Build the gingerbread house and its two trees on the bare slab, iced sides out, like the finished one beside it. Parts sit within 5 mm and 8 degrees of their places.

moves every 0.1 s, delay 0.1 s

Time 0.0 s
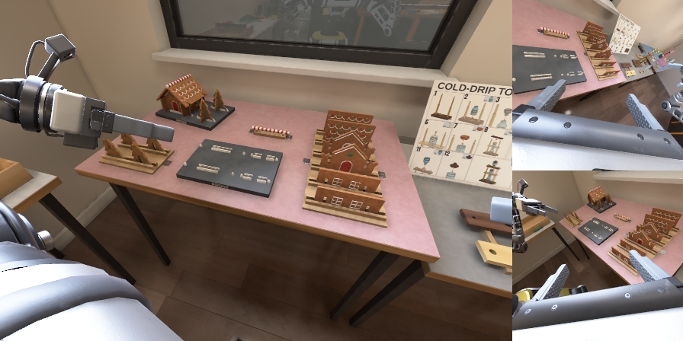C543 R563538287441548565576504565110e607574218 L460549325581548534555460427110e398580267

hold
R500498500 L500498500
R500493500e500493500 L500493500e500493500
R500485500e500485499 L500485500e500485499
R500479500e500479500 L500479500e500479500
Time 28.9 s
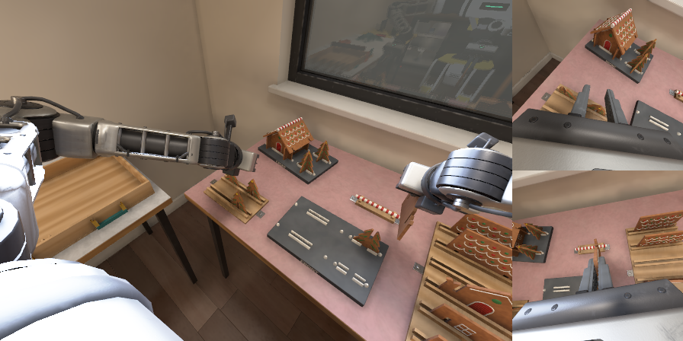C543 R588589327535576555585500447005e611526242 L493602371529567569592500462028e411544317

R478503511500481500500
R477504512500481500500
R477506512499481500500
R478507511499481500500
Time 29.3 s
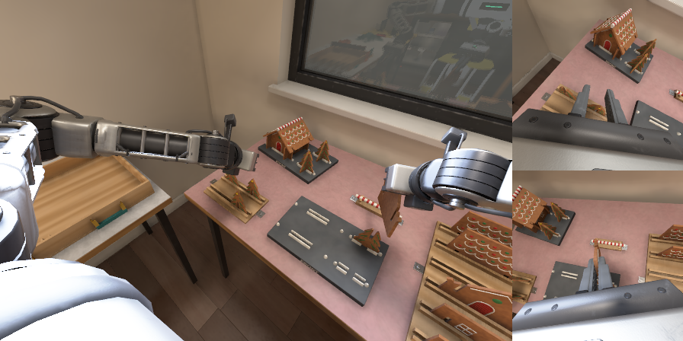C543 R578590332518576562596500473005e610526243 L493602371529567569592500462028e411544317

R479508510500481501500
R479508510501481501500
R479509510501481500500e495501507
R479510509501481500500
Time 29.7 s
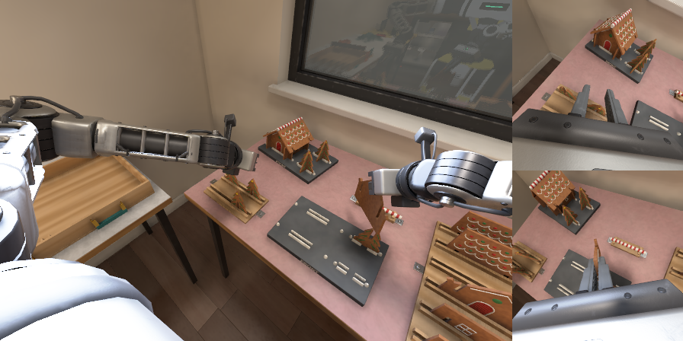C543 R568593337499576565600500501005e609528245 L493602371529567569592500462028e411544317

R480510509501480500500
R480511508502480500500
R480511508503481501500
R482512507502482501500
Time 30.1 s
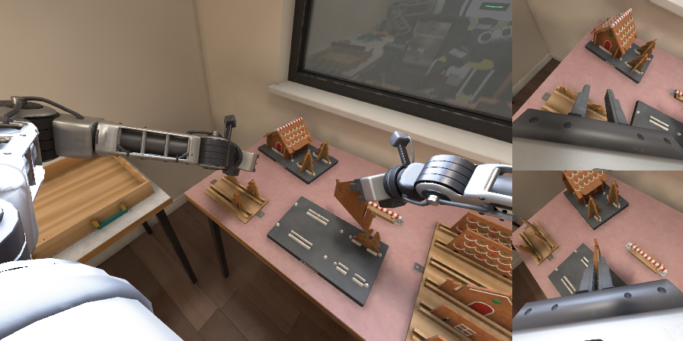C543 R560599340480575564595500530005e606529249 L493603371529567569592500462028e411544317

R484511507503483501500
R486510506504485501500
R488510505503487501500
R488509504503487502500
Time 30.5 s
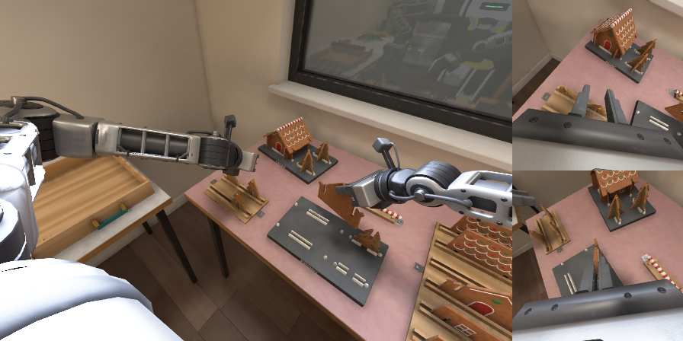C543 R553603343464571560586500551005e604533252 L493603371529567569592500462028e411544317

R488510504503486502500
R489512504503485502500
R488512504504485502500
R490511502504487503500
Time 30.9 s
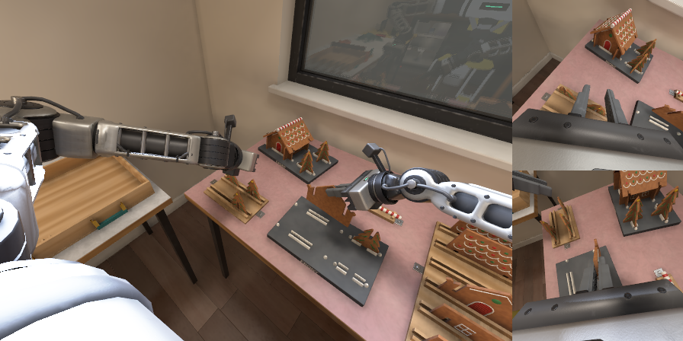C543 R548608345450568554573500568005e601546252 L493603371529567569592500462028e411544317

R493509501503490503500
R496506500502494501500
hold
hold
